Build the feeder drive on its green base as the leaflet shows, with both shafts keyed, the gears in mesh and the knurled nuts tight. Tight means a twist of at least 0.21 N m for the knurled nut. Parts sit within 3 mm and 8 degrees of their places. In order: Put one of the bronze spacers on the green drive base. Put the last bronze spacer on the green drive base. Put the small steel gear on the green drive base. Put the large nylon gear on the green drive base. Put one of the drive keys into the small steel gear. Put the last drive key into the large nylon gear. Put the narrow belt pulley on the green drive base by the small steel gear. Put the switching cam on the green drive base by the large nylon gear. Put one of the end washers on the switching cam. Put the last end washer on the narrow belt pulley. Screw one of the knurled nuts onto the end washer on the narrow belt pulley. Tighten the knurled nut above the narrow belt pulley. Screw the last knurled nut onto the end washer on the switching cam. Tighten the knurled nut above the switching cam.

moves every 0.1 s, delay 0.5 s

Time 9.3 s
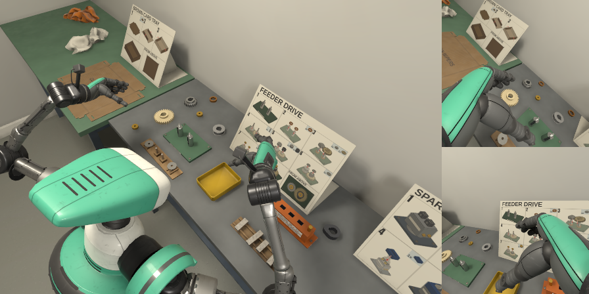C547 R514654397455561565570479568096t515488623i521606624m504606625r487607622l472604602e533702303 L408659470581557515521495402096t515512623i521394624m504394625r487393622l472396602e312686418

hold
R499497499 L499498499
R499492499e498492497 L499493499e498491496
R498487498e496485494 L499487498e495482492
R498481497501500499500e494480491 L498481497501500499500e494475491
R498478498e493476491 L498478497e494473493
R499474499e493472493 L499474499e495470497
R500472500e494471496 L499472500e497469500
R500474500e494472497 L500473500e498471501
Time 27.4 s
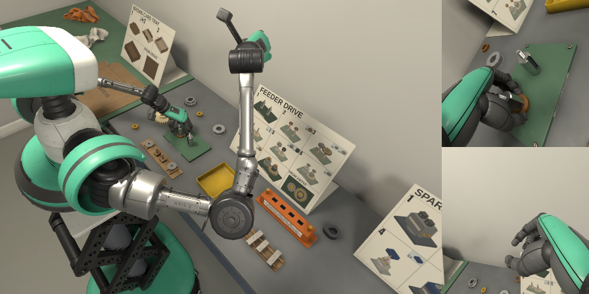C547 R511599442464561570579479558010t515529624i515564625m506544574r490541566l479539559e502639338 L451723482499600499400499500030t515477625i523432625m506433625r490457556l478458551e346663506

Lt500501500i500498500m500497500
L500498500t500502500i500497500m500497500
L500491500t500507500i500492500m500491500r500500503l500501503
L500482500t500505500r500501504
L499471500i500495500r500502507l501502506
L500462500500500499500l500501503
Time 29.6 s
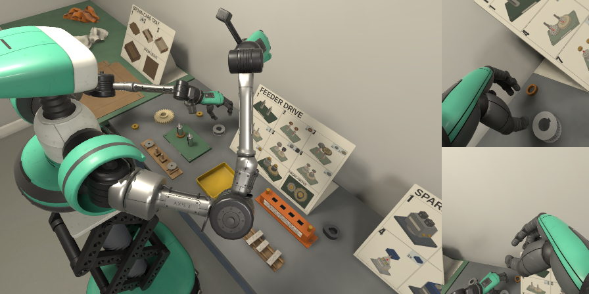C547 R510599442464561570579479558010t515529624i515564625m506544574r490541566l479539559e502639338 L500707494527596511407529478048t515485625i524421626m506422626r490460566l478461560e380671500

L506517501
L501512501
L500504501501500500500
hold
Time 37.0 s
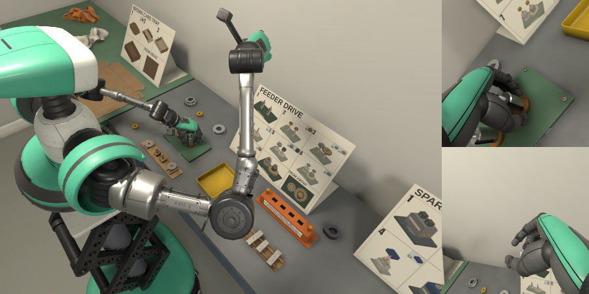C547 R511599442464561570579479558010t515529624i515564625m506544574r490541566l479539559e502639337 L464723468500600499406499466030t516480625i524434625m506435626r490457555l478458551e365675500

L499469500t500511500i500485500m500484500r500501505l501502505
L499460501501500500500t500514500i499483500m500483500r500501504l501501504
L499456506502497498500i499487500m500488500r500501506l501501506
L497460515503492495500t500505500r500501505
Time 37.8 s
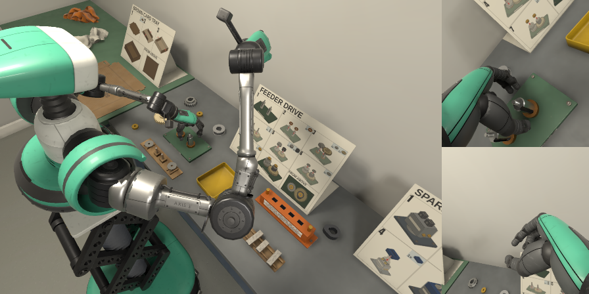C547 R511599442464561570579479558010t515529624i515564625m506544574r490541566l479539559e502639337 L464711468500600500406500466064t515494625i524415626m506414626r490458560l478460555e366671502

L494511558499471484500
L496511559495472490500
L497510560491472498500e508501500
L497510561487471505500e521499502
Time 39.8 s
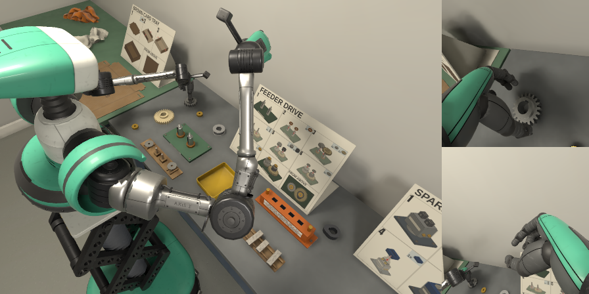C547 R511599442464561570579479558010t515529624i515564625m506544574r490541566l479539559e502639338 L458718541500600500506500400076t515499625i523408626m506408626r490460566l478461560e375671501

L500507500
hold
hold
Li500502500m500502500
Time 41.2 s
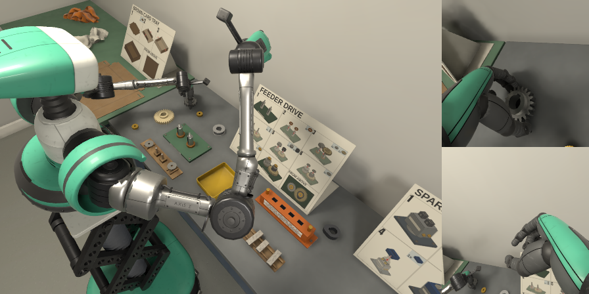C547 R511599442464561570579479558010t515529624i515564625m506544574r490541566l479539559e502639338 L457726540500600500507500400067t515496625i523414626m506414626r490460566l478461560e374674500

Lt501481499i499510499m500511499r500500498l501500498
Lt502468495i499518497m500517496r500500497
Lt502466494i499519497m500517496r500500497l501500497
Lt503464492i498520496m500519495r500500497
Li497518497m500519495r500500497l501500497
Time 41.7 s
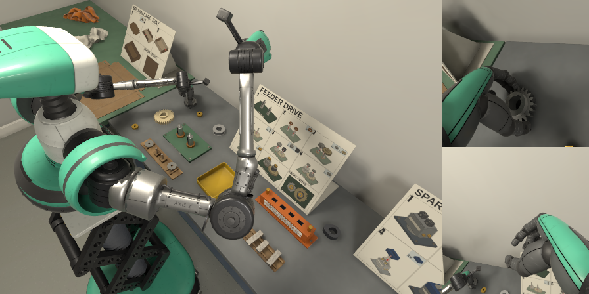C547 R511599442464561570579479558010t515529624i515564625m506544574r490541566l479539559e502640338 L457726540500600500507500400062t515494625i524417626m506415625r490460566l478461560e374674500

Lr500500497
Li496519497r500500497l500500498
Lr500499497l500500498
hold
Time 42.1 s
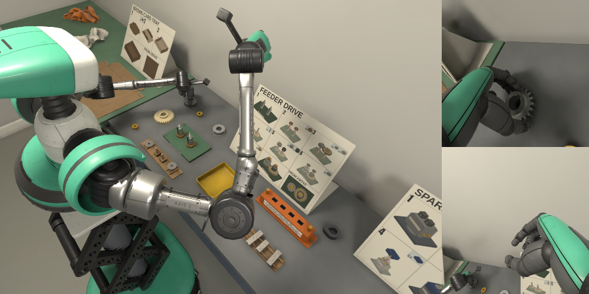C547 R511599442464561570579479558010t515529624i515564625m506544574r490541566l479539559e502639338 L457726540500600500507500400055t515490625i525421625m506419625r490460563l479461557e374674500

Lr500499498l500499498
hold
hold
Lr499499499l500499499
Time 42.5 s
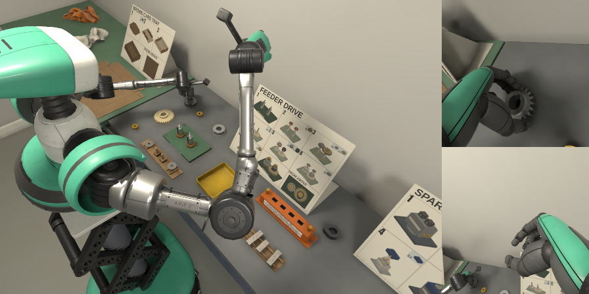C547 R511599442464561570579479558010t515529624i515564625m506544574r490541566l479539559e502639338 L457726540500600500507500400053t515489625i525421625m505420625r490460559l479461554e374674500

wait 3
L500498500
L500496500
L500488500
L500478499
L500466499501501500500
L499457497501504500500e496485509
L498461489500515500500e484486511
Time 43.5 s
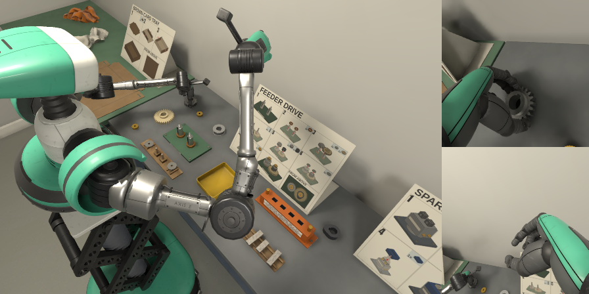C547 R511599442464561570579479558010t515529624i515564625m506544574r490541566l479539559e502640338 L457726540500600500507500400053t515489625i525421625m504420625r490458556l478459551e374674500

L497473480500528500500e472489510
L496486475500536501500
L496492473500539500500i496520496m502518495r500499500l500499500
L496498472499540500500
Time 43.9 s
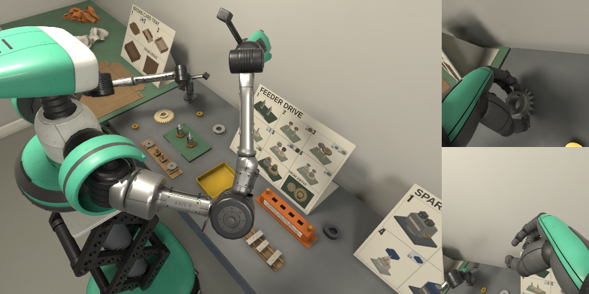C547 R511599442464561570579479558010t515529624i515564625m506544574r490541566l479539559e502640338 L457716540500600501506501400053t515489625i525420625m504420625r490458556l478459551e374672501

L497498472500540500500
L497497473500539500500
L497497473500539500500
L497497473499540500500
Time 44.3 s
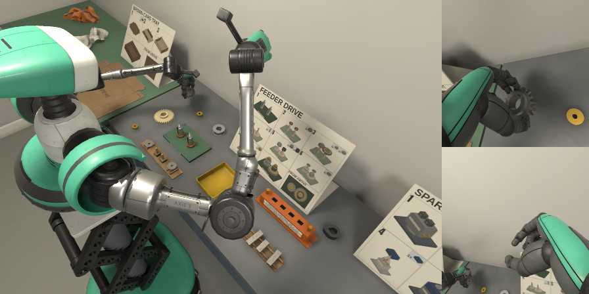C547 R511599442464561570579479558010t515529624i515564625m506544574r490541566l479539559e502639337 L456706532499600501465500406053t516489625i525420625m504420625r490458556l478459551e364667505

L497497472499540500500e487488503
L497497473499539499500
L497497474499539499500
L497497474500540500500
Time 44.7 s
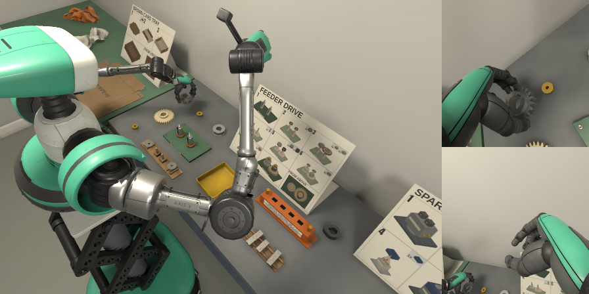C547 R511599442464561570579479558010t515529624i515564625m506544574r490541566l479539559e502639337 L455705521499600501419500441053t516489625i525421625m505421625r490457556l478458551e351663506

L498497474500540500500
L498497473499540500500
L498497473499540500500
L498497473499539500500
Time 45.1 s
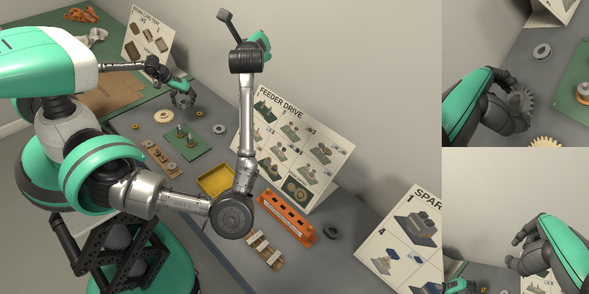C547 R511599442464561570579479558010t515529624i515564625m506544574r490541566l479539559e502640338 L454704509499600501400499495053t516489625i525421625m505421625r490457556l478458551e346659507

L497497473499539500500
L497497474500538500500
L498498476500535500500t501466493i495521496m503517496
L499498482500528500500
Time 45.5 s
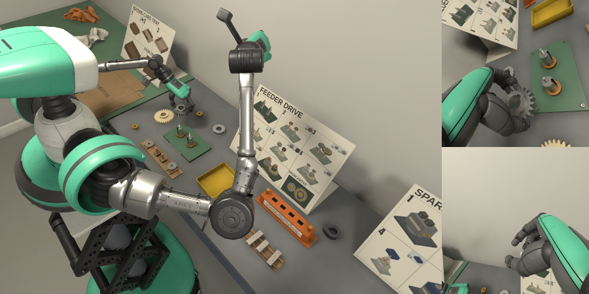C547 R511599442464561570579479558010t515529624i515564625m506544574r490541566l479539559e502639338 L452703498499600501414499551053t516489625i525421625m505421625r490457556l478458551e349660508

L499498487500519501500
L499498493500509501500
hold
hold
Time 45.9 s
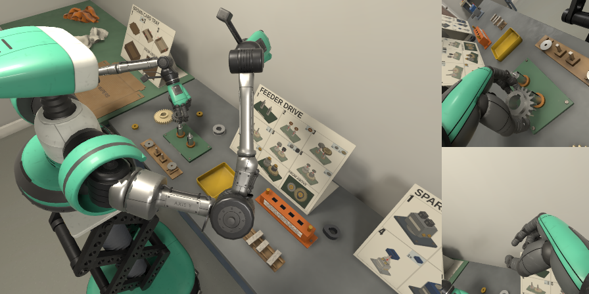C547 R511599442464561570579479558010t515529624i515564625m506544574r490541566l479539559e502639338 L451703487500600501455499589053t516489625i525421625m505421625r490457556l478458551e360663507

hold
L501506499499500498500e497499500
L501513499499500497500
L500517499
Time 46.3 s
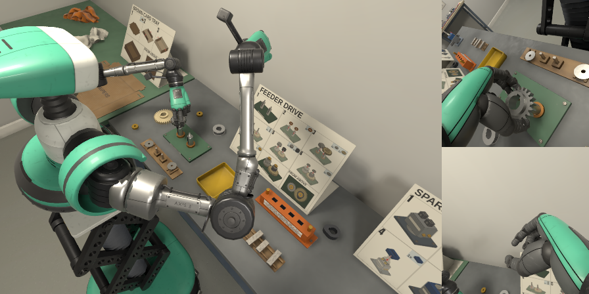C547 R511599442464561570579479558010t515529624i515564625m506544574r490541566l479539559e502639338 L451702482500600501477499597053t515489625i525421625m505420625r490457556l478458551e367664506

L499516500
L500514500
L500515500
L500520500
L500522500
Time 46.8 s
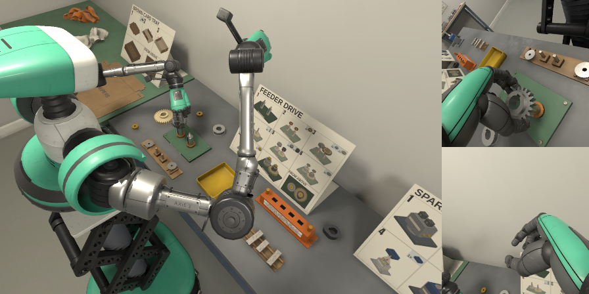C547 R511599442464561571579479558010t515529624i515564625m506544574r490541566l479539559e502639337 L451705482502600500477501597053t515489625i525421625m505420625r490457556l478458551e366664506

L501518500
L501512500
L500505500
hold
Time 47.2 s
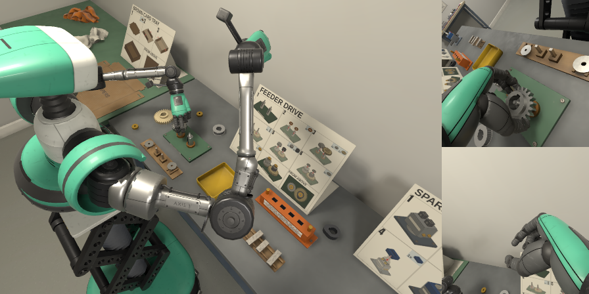C547 R510599442464561570579479558010t515529624i515564625m506544574r490541566l479539559e502639337 L451712482502600499477501597053t515489625i525421625m505420625r490457556l478458551e366666505

L500500500500499500500
Lt503466493m503518495
hold
hold
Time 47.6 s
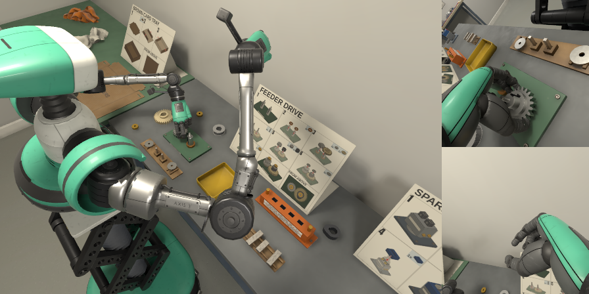C547 R510599442464561570579479558010t515529624i515564625m506544574r490541566l479539559e502639337 L451721482502600499477501597053t515489625i525421625m505420625r490457556l478458551e366669504

R498499501501499501500
R493499504502498504500
R485499508503495507500e501502503
R478497511505493511500e501502503
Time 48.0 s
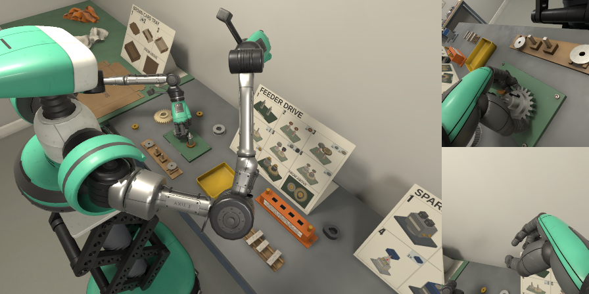C547 R511599442464561570579479558010t515529624i515564625m506544574r490541566l479539559e502639337 L451721482502600500476501597053t515489625i525421625m505420625r490457556l478458551e365669504

R471495512507491516500e500503502
R465492513509488522500e500505503
R460490513510486527500e500506503
R458487512509485532500e500507504
R458482509508484538500e500508506
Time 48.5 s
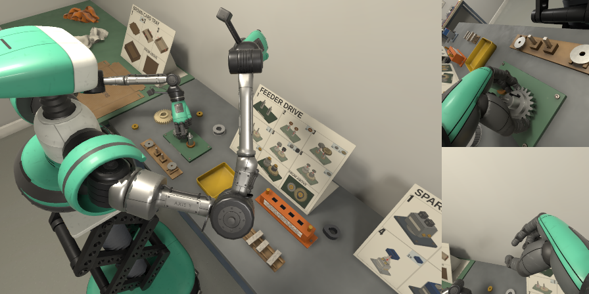C547 R507598443458557571577482561010t515529624i515564625m506544574r490541566l479539559e502640338 L451721482502600500477501597053t515489625i525421625m506420625r490457556l478458551e365669504

R460478506507483543500e500509506
R466476504505483549500e500511506 L500500500
R476475503503482554500e499511506
R488477503499482559500e499512506
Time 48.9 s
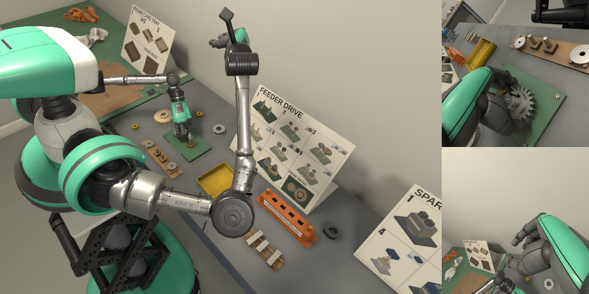C547 R492594449433532567570496571010t515529624i515564625m506544574r490541566l479539559e502642339 L451721482502600500476501597053t516489625i525421625m505421625r490457556l478458551e365670504

R500481505496482562500e498513507
R511490510492483565500e498514508
R520502517488483567500e498513507
R525518523484484568500
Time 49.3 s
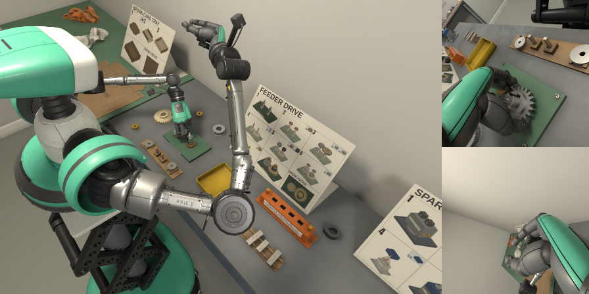C547 R475583451416477549544524587010t515529624i515564625m506544574r490541566l479539559e502645342 L451721482502600500476501597053t516489625i525421625m505421625r490457556l478458551e365669504

R526535528480485568500
R521551530478486567500
R513566530475488565500e496515507
R502577527472490562500e496514506
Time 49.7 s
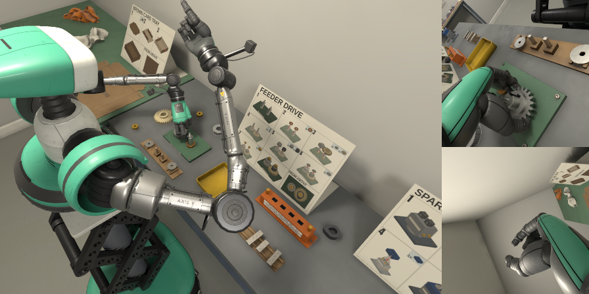C547 R475573453457417534487543589010t515529624i515564625m506544574r490541566l479539559e502650345 L451721482502600500476501597053t516489625i525421625m506421625r490457556l478458551e365669504

R489585522470491559500e496512505
R477586513469493555500
R468585503468495550500
R460580494467495544500
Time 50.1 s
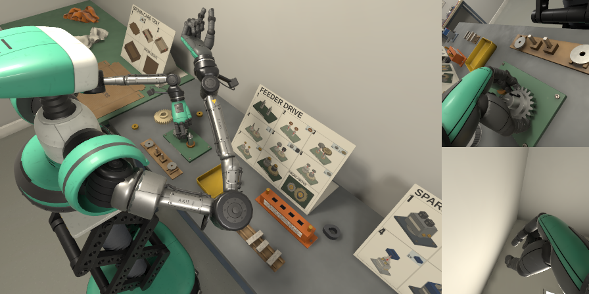C547 R489587465534425556432521570010t515529624i515564625m506544574r490541566l479539559e501655347 L451721482502600500476501597053t516489625i525421625m505421625r490457556l478458551e365669504

R456571486468495539500
R455561480469496533500
R457551476471497528500
R461541475474497523500
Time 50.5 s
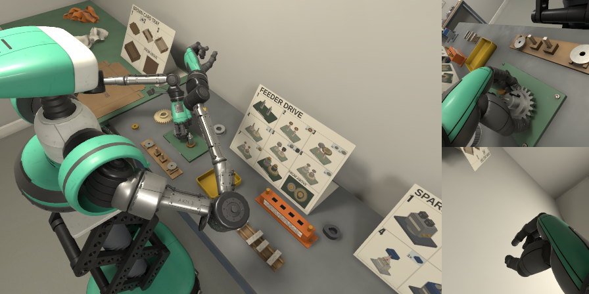C547 R487626476561501579422481560010t515529624i515564625m506544574r490541566l479539559e499661350 L451721482502600500476501597053t516489625i525421625m506421625r490457556l478458551e365669504

R466531476478497518500
R473522479482498514500
R481515483487499510500
R488509489491499506500e497505502
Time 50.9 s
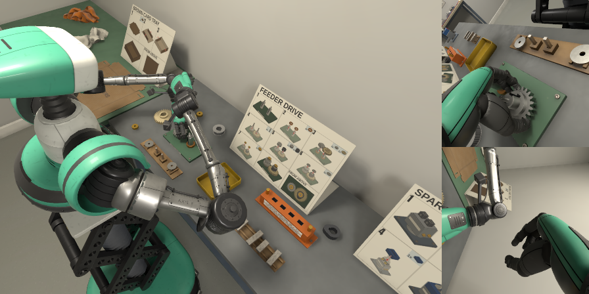C547 R467660470536566566435467568010t515529624i515564625m506544574r490541566l479539559e497665351 L451721482502600500476501597053t516489625i525421625m505421625r490457556l478458551e365669504

R494504495e498504502
hold
R500500500
hold
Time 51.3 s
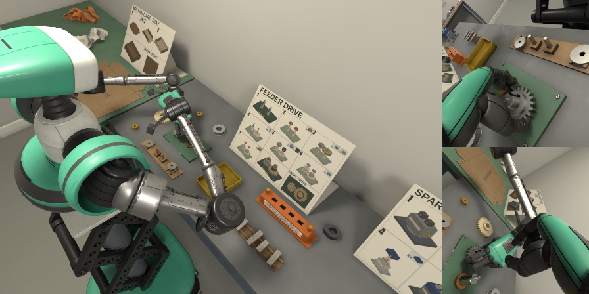C547 R452675459511591541441473576010t515529624i515564625m506544574r490541566l479539559e496667352 L451721482502600500476501597053t516489625i525421625m505421625r490457556l478458551e365669504

Lt502467494m502517495
Lt501484498i497510499m501508498
Lt500501500i500499500m500500501
Lm500499500
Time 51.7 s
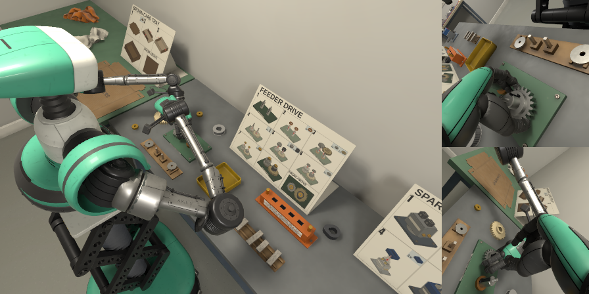C547 R448678456506594534442476578010t515529624i515564625m506544574r490541566l479539559e495668352 L451721482502600500476501597053t516489625i525421625m505421625r490457556l478458551e365669504

Lt500501500i500499500m501499500
Lt500501500i499498500m501498500
Lt500502500i499497500m501497500
L500495500t500507500i498491500m501491500r500501504l500500502
L500487500t499508500i498488500m501488499l501502505
L500474500t499504500i499493500m501493500r500503504l501503504
L499464499i500499500m500498500r500501505l501502504
L495461506500501500500t500499500m500501500r500501505l500500503
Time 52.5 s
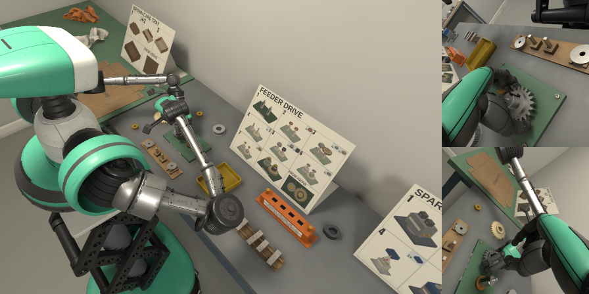C547 R448678456506594534442476578010t515529624i515564625m506544574r490541566l479539559e496668352 L451721482502600500476501597059t516493625i526418625m505418626r490457556l478458551e365669504

L488465517500502501500t500499500r500499503l500500503e493483509
L480479529500503501500m500501500r500500502
L472498540500504501500
L468510546500504501500l501500501
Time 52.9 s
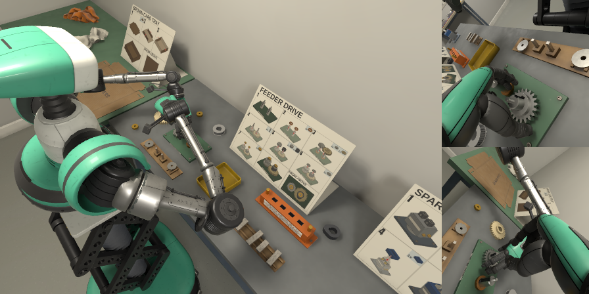C547 R448678456506594534442476578010t515529624i515564625m506544574r490541566l479539559e496668352 L451715482502600500476501597078t515500625i524406626m506407625r490459560l478460555e365668504

L468513547500504501500
L471515542501504501500
L475520535501504501500
L484522524
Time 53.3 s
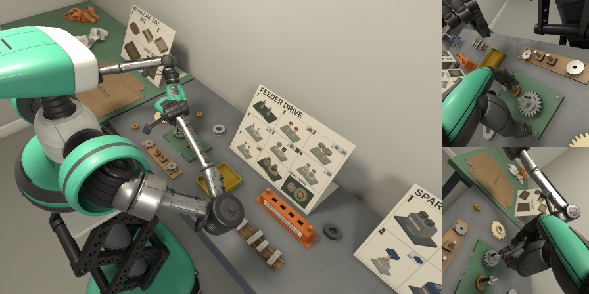C547 R448678456506594534442476578010t515529624i515564625m506544574r490541566l479539559e496668352 L446701488502600500479501598076t515499625i524408626m506408625r490459565l478461559e362662508

L493521512500501501500
L498515503
hold
hold
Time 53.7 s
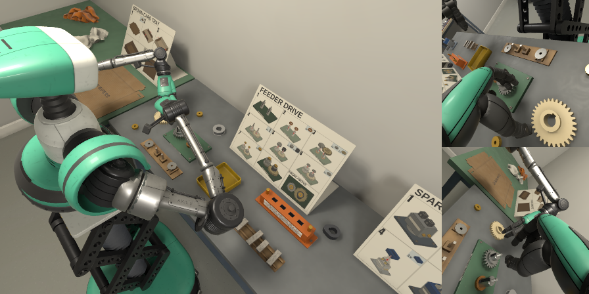C547 R448678456506594534442476578010t515529624i515564625m506544574r490541566l479539559e496668352 L433706508501600500485500599076t515499625i524408626m506408626r490460566l479461560e354660508

hold
L500500500
L500502500t500498500i500502500m500503500
L499508499t500492500i500508500m500509500
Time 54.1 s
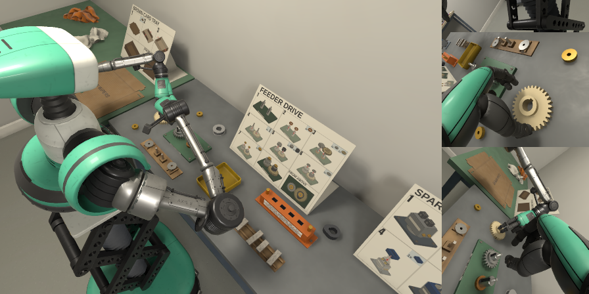C547 R448678456506594534442476578010t515529624i515564625m506544574r490541566l479539559e496668352 L428715514500600499487501599076t515499625i524408626m506408626r490460566l479461560e354661508

L498513499t500489500i500511500m500510500e499500500
L498516499t500495500i499502500m500502499
L499514500t501483498i499507499m500508498r500500498l500500498
L500509500t500498500i500503500m500502500r500500501l500501500
